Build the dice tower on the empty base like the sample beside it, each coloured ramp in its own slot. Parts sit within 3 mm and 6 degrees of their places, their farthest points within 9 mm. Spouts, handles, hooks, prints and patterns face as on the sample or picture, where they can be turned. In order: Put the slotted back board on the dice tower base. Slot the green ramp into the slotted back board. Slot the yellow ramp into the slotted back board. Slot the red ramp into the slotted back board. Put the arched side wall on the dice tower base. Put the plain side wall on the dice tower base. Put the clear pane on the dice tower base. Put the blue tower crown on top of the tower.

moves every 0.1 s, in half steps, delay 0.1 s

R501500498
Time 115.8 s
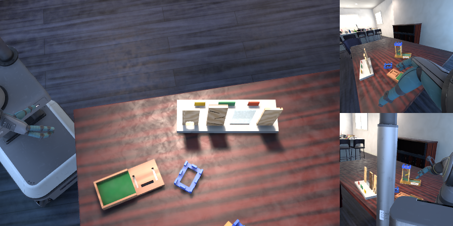C567 R397766357556565551565503424081t513490603i518589604m503590605e300724409

B499502498
B495509494
B489519488
B484528481
B479537475
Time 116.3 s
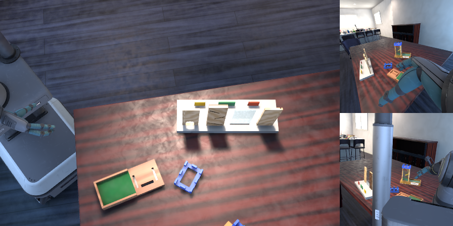C567 R397766360558565549563503423081t513490603i518589604m503590605e301724413

B475544470
B471551466
B469557463
B467561460
B466563458
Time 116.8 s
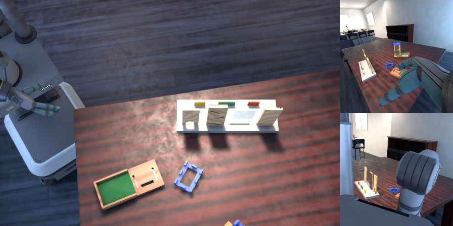C567 R402766379563565541553502415081t513490603i518589604m503590605e314724445

B466563458
B466563458
B467560460
B469556462
B472551466
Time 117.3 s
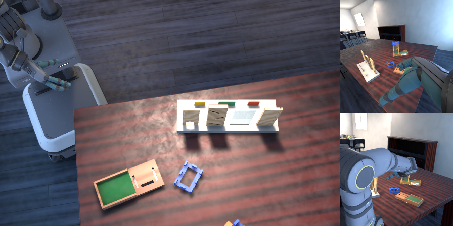C567 R409766398568565533541502409081t513490603i518589604m503590605e329724472

B476544470
B480536476
B484528482
B489519488
B495509494
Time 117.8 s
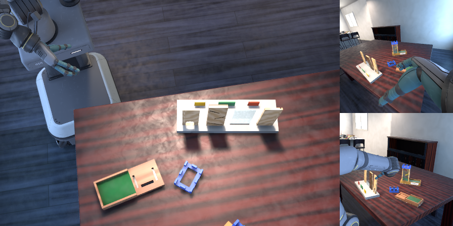C567 R416766410571565526533502406081t513490603i518589604m503590605e343724492

B501506497
B505512495
B510524491
B514536487
B518545484
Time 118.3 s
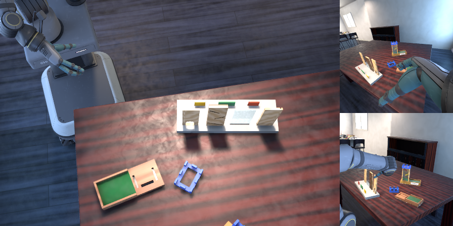C567 R421766409572565525531502405081t513490603i518589604m503590605e350724494

B521553481
B523559478
B525563477
B526565476
B526565476
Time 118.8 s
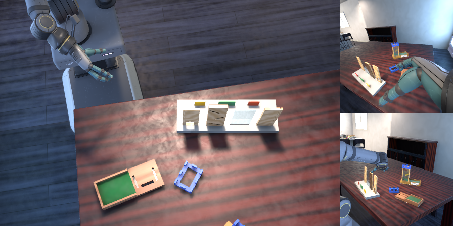C567 R446766403573565519524502403081t513490603i518589604m503590605e379724493

R499500497 B525562477
B523558479
B521552481
B517544483
B513534487
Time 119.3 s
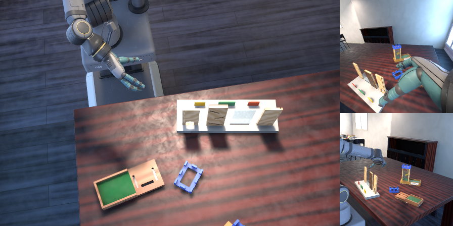C567 R473766393574565513515503401081t513490603i518589604m503590605e417724488

B509523491
B505511496
hold
hold
hold
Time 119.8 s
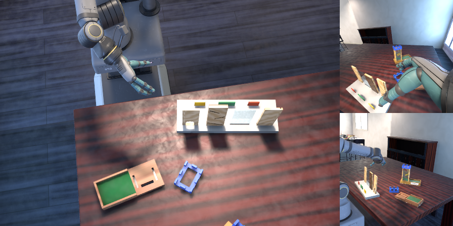C567 R477766391575565512514502401081t513490603i518589604m503590605e424724487

hold
hold
hold
R518502491496492500500t500504501i500497501m500496500
R539506483490484502500t500509501i500491501m500491500
R566514472485474504500t500511501i500489501m500488500
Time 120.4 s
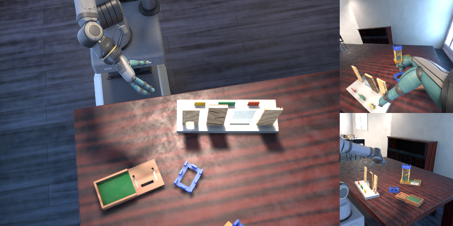C567 R478766391574566513516501401081t513492604i518587605m503587605e424723485

R583520464482466505500t500513500i500488500m500488500
R588524464478460505500t500511500i500490500m500488500
R581522465475456501500t500511500i500489500m500488500
R567520470473456501500t500512500i500489500m500488500
R557518474471456500500t500505500i500499500m500499500
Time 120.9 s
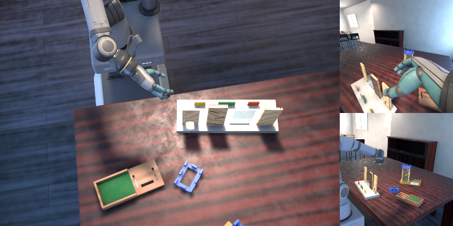C567 R493770385568570521539490409046t513510605i518569606m503568605e431720469

R548516478470458499500t501518497i500490499m500495499
R540514481470458497500t500501500i500496500m500496500
R532510484470458497500t500504499i500495499m500497499
R527510486471456495500t501517495i500487497m500492498
R521508488469456494500t500498500i500501500m500499500
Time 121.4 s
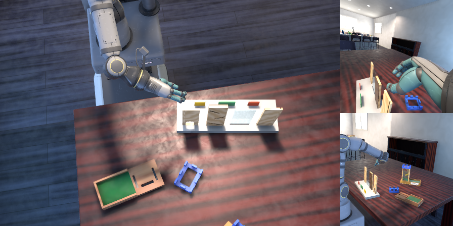C567 R501773382562574526561475425030t513519604i518561605m503562605e439720459

R518508491469458494500i500503501
R517506492469458494500
R514506493469458494500
R511506494469458494500i500501500
R509506495469458494500
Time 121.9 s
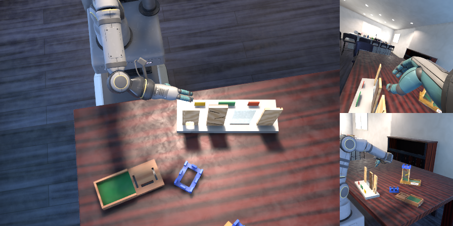C567 R505775380556578527579458455030t513518604i518560605m503561605e447724448

R508506497469458494500
R508506497469458494500
R505506498469458494500
R505504498468458492500
R503504499468460492500
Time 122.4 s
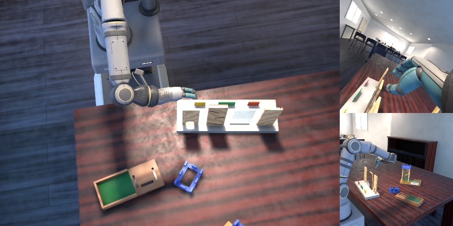C567 R507776379551582526586450489031t513517604i518561605m503561605e451728440

R504504502468458492500
R504504502468460494500
R504504502469460494500
R504506502468460492500
R505506503468458492500
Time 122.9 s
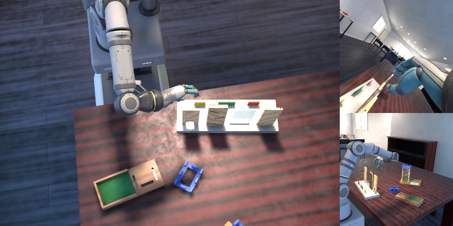C567 R508777379549584522582447520031t513517604i518561605m503561605e453731435

R504506502468458492500
R505506503468458492500
R505506503468460492500
R507508503468460492500
R509508504468460492500
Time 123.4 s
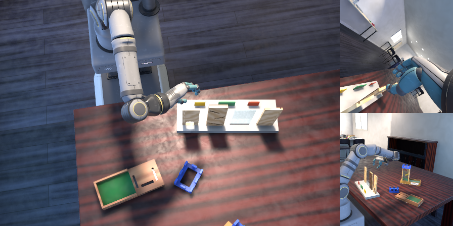C567 R509778380548586517567451556031t513517604i518561605m503561605e455736429

R511510505468460492500
R513510506467460491500e523520489
R515512505467460491500e522518491
R518514504467460491500e523518493
R522516504467462491500e516516490
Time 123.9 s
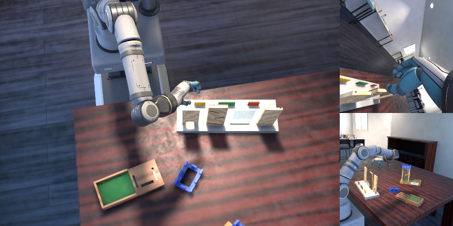C567 R512781380549586511546463581031t513517604i518561605m503561605e459740427

R527520504467462491500e511516490
R533522505467462491500
R542528504466462488500
R552532502466462488500
R559540501468466489500
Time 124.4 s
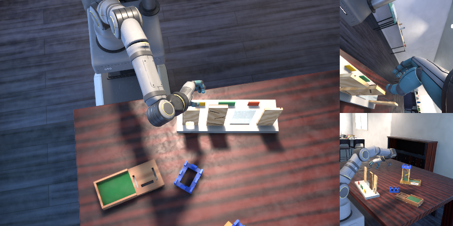C567 R517784381552585505524480595031t513517604i518561605m503561605e461743425

R564544501469470490500
R555546500475478493500
R545542499481482493500
R528530498
R514516498495494497500
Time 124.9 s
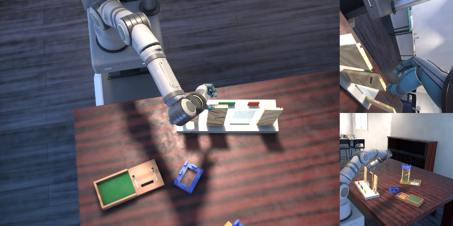C567 R529793381557582500504498600031t513517604i518561605m503561605e467749424

R504504500
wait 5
R496498498
hold
hold
R496498500
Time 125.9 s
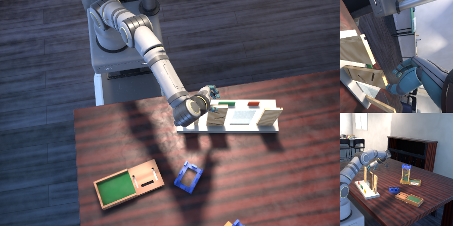C567 R531795381557582499501500600031t513517604i518561605m503561605e468751423

hold
hold
hold
hold
R503516499
R509532500
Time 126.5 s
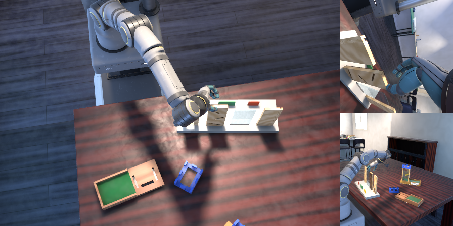C567 R530795381557582499501500600031t513517604i518561605m503561605e468750423

R513542501
R513544501
R511538501
R509532500
R504522500
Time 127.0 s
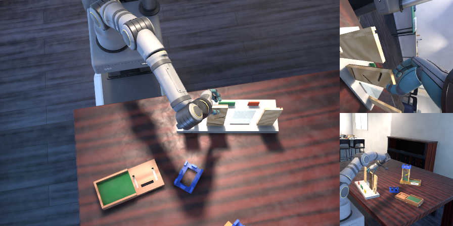C567 R533802381557582499501500600031t513517604i518561605m503561605e470753423

hold
hold
R498500499t500502500i500497500m500498500
Rt500504500i500495500m500496500
Ri500495500m500496500
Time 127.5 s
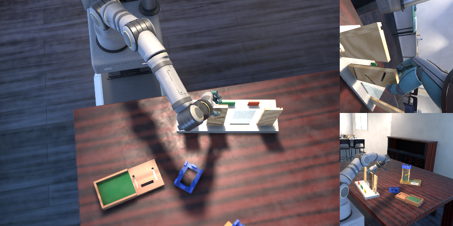C567 R533805381557582499501500600027t513519604i518559605m503559605e470754422

Rt500504500i500495500m500496500
Ri500495500m500496500
Rt500503500i500495500m500496500
Rt500503500i500494500m500496500
Rt500503500i500494500m500496500
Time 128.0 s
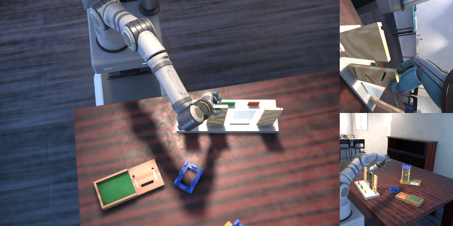C567 R533805381557582499501500600017t513523604i518552606m504554605e470754422

Rt500503500i500494499m500496500
Rt500503500i500494499m500496500
Rt500499500i500499499m500495500
Rm500495500
Rm500495500
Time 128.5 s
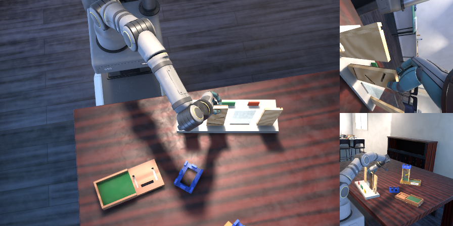C567 R533804381557582499501500600011t513523605i518547605m504547605e470754422

Rt500504500i500498500m500500499
Rt500510498i499495499m500500499
Rt501514496i499493497m500499498
R498496499t501513496i499492497m500496498
R498484499i500491497m500495498
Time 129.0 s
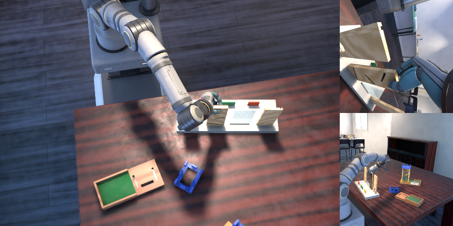C567 R533805381557582499501500600009t513526604i517547605m503547605e470754422

R498468499
R498456499
R497454501
R497466501
hold
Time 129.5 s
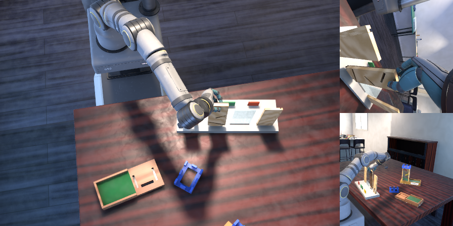C567 R533798381557582499501500600008t513525604i518546605m503547605e469753422

hold
R498496499
hold
hold
hold
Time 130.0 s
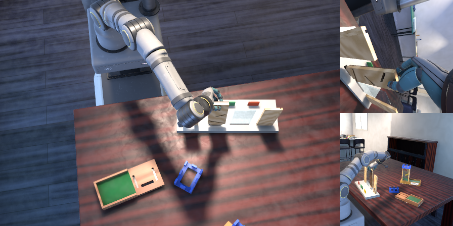C567 R533797381557582499501500600008t513525604i518546605m503547605e469753422

R498494499500504500500
R497490496500506500500
R493484488500514500500
R488480479500522500500
R480478462503532499500
R473476450503540499500
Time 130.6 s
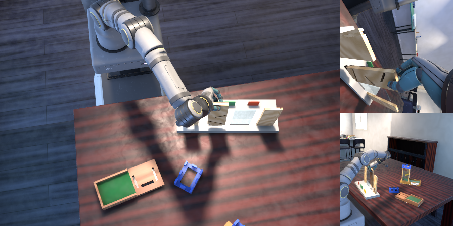C567 R533795379557582496507500600008t513525604i518546605m503547605e468751423

R467476438503546499500
R461476433504550502500e479480503
R457480431504552502500e480482504
R453482431504554502500
R450486432503554504500
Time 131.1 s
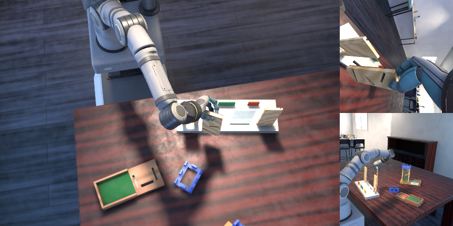C567 R527791368553582481536498593008t513525604i518546605m503547605e464747423

R448488436505554504500
R447490438505552504500
R446492441505552504500
R445494443504552506500
R445496448504554506500
